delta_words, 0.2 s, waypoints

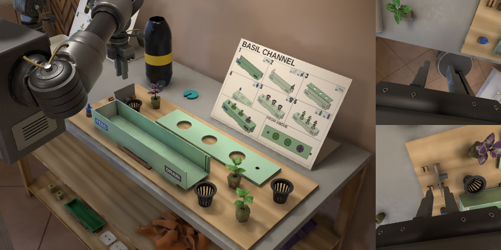R -238 751 1394, 0 100 0, 71 0 -71, 24. L -515 688 1362, 0 100 -1, 71 0 -71, 38. Base. Camera 1682, 0 57 82, 100 0 0

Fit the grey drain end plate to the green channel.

R down 6 tipaway 0 L left 1 B500500500
